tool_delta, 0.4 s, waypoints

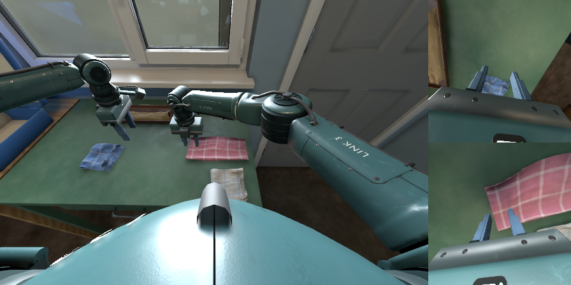R -93 476 399, 5 100 0, 100 -5 -9, 36. L -295 377 372, 0 100 -1, 1 -1 -100, 50. Base. Head 0 50. Camera 1268, 0 76 65, 100 0 0

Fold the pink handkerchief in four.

R498494502500500496500 L497502499500500500500 B500500500
